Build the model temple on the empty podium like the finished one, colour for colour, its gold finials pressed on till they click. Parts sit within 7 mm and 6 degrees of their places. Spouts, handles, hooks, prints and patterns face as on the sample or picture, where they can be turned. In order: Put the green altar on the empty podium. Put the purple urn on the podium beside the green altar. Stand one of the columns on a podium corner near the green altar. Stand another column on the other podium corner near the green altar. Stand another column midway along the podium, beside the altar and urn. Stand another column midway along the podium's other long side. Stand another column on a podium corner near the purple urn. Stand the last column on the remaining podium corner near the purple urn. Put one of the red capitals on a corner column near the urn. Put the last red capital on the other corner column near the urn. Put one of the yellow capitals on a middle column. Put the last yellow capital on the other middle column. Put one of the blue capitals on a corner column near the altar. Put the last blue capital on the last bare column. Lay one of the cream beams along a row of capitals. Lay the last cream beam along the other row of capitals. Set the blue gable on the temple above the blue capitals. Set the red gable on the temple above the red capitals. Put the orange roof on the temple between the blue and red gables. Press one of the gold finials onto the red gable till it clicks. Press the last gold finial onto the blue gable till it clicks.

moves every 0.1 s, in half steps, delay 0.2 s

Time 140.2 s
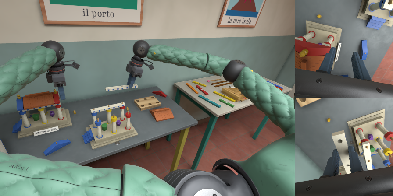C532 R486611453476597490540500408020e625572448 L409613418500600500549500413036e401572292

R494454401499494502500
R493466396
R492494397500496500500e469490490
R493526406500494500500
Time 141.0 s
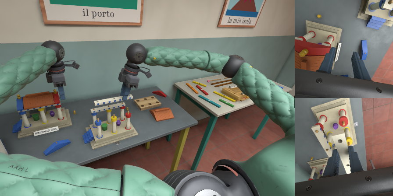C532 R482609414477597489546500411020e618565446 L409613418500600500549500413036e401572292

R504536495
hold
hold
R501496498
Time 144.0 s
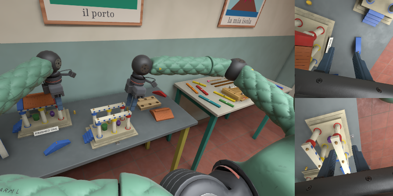C532 R493617412482598490548500412035e624570448 L409622404500600500559500420041e401580281

R615488499504500493500e585484508 L503584427499486502500
R613492498505500491500 L504580436500486500500
R615498499503500490500 L504576449498484499500
R612498500502500491500 L501558467498484499500
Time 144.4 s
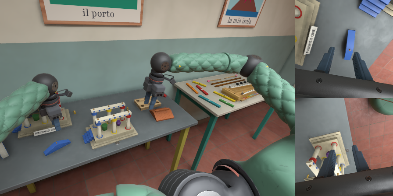C532 R516613412486599493548501412035e643564450 L410640389500600500567501426041e402593265

R615500499502500491500 L500536484500490500500e501496493
R615500499504500493500
R613498498505500491500e587492489 L503500497
R611498498505500491500e584494487
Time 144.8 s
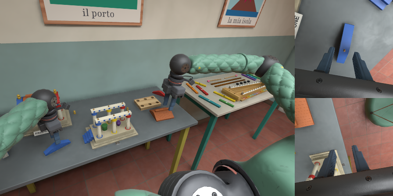C532 R539613413492600496548500412035e663563450 L409651383500600500574500432041e404598257

R593498497504500493500e571496486
R571500499502500491500
R544500500502500491500
R520498498
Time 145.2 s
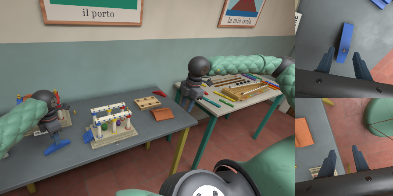C532 R560613412497600499548501412035e682561447 L410651383500600500574500432041e405598257

hold
hold
L504494498
hold
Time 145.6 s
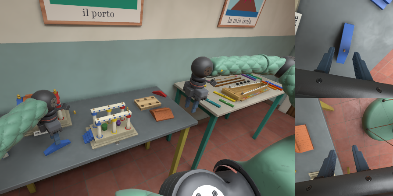C532 R564613412500600500548500412035e686560446 L409652383500600500574500432041e404598257

hold
L504496498
L504496498500498500500
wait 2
L501508498
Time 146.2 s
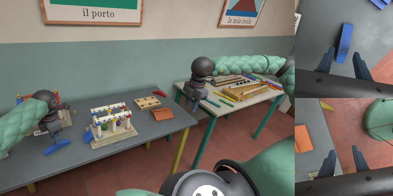C532 R564613412500600500548500412035e686560446 L410651383500600500574500433041e405598257

L501520498
L501532498
L501534498
L503530497
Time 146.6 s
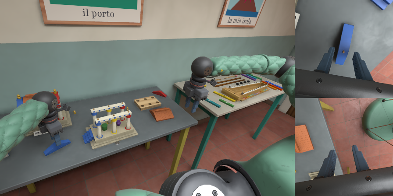C532 R564613412500600500548500412035e686560446 L410654383500600500574500433041e404598257

L501518498
L501508498
hold
hold
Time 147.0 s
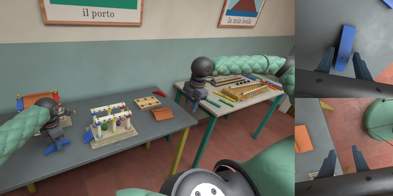C532 R564613412500600500548500412035e686560446 L410660383500600500574500433041e404597257

hold
L503496500500500500460
hold
hold
hold
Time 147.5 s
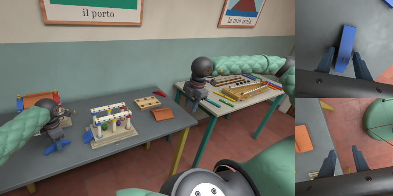C532 R564613412500600500548500412035e686560446 L410661383500600500574500433037e404597257

L501488498502502501500
L501476498502508501500
L504464498500518500500
L506454499499530502500
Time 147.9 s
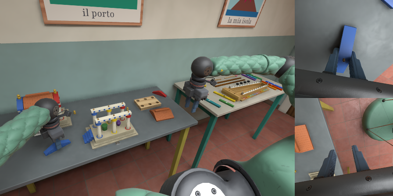C532 R564613412500600500548500412035e686560446 L410660383500600500574500433022e404597257

L506448502499536502500
L510442503500538500500
L513438506500538500500
L518438507500540500500
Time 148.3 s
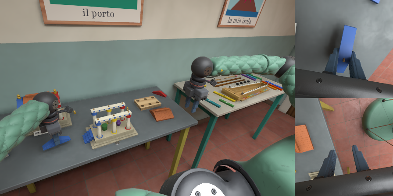C532 R564613412500600500548500412035e686560446 L410652383500600500560500420022e404597257

L522440511500538500500
L525442513500538500500
L530446514500538500500
L536450517500538500500
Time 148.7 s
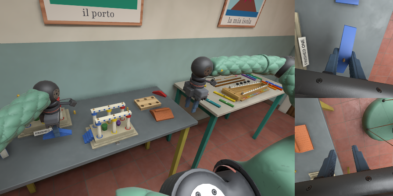C532 R564613412500600500548500412035e686560446 L414640385500600500534500406022e404595259

L539452519500538500500
L540454520500540500500
L542458522500538500500
L543462523500538500500
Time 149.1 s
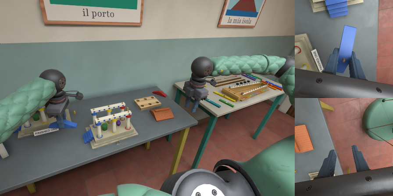C532 R564613412500600500548500412035e686560446 L420630389500600500507500400022e402591265

L548464524500538500500
L548466524500538500500
L549468525500538500500e497466547
L549472525500538500500e499460551
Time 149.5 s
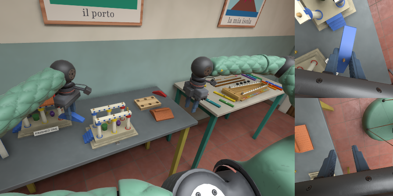C532 R564613412500600500548500412035e686560446 L429622394500600500479500402022e401587272

L551472527500538500500
L551476527500538500500
L549484525500538500500
L548492524500538500500
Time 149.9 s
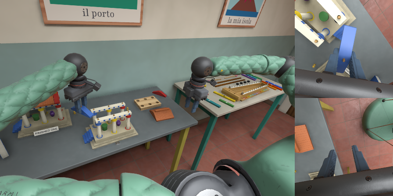C532 R564613412500600500548500412035e686560446 L439617400500600500452500412022e401580281

L540504520500538500500
L530514514500538500500
L519520508500538500500
L510518503501538498500
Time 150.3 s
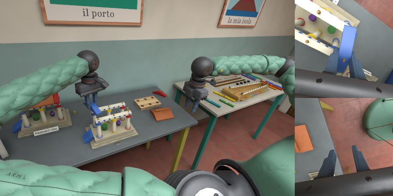C532 R564613413500600500548500412035e685560446 L449616405500600500429500429022e401575290

L506510499501530498500
hold
hold
hold
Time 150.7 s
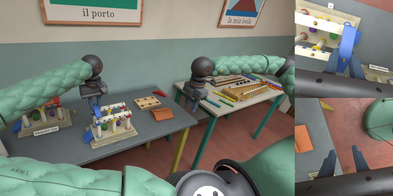C532 R564613412500600500548500412035e685560446 L451620407500600500413500450022e401575291

L501504498
L500512497
L500514497
L501512498
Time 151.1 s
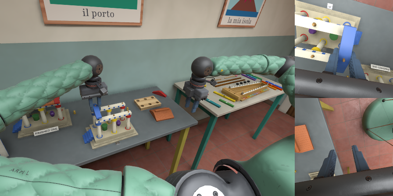C532 R564613412500600500548500412035e685560446 L451621407500600500413500451022e401575291

L503508500
L503508497
L503504497499502502500
hold
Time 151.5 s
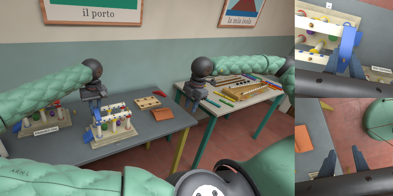C532 R564613412500600500548500412035e685560446 L451624407500600500413500451022e401576291

hold
hold
L501498498500500500519
hold
hold
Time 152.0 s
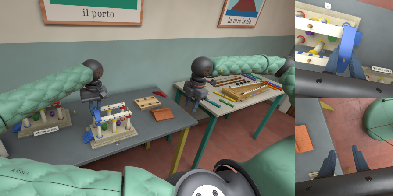C532 R564613412500600500548500412035e685560446 L451625406500600500412500452022e401576291

hold
L503486500
L503468500e501486508
L507448504502498501500e503476515
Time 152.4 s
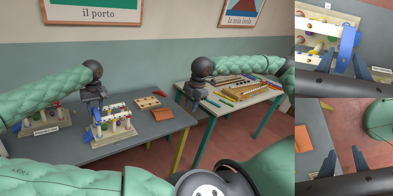C532 R564613412500600500548500412035e685560446 L451625406500600499412500452041e400576291

L514428511502494501500e504468527
L528434531500492500500
L547462560500490500500
L560494578500488500500
